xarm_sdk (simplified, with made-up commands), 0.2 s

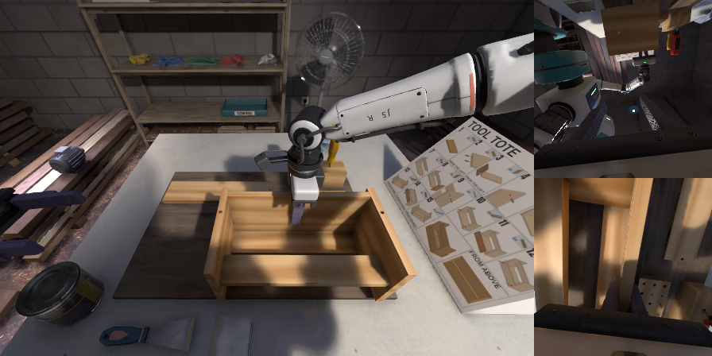R 475 -74 97, 2 0 -100, 100 -1 2, 15. L 335 322 278, -1 -99 16, 100 -1 0, 78. Base. Head 0 43. Camera 154 0 532, 73 0 -68, 0 -100 0
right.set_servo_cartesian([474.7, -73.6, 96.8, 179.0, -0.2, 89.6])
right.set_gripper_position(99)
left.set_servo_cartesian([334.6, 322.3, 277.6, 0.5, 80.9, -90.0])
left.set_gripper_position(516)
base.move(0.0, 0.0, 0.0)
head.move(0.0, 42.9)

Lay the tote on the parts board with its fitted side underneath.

right.set_servo_cartesian([472.9, -73.6, 90.8, 180.1, -0.4, 89.6])
right.set_gripper_position(2)
left.set_servo_cartesian([333.7, 322.4, 277.5, 0.6, 80.9, -89.8])
base.move(0.1, 0.0, 0.0)
head.move(0.1, 42.9)
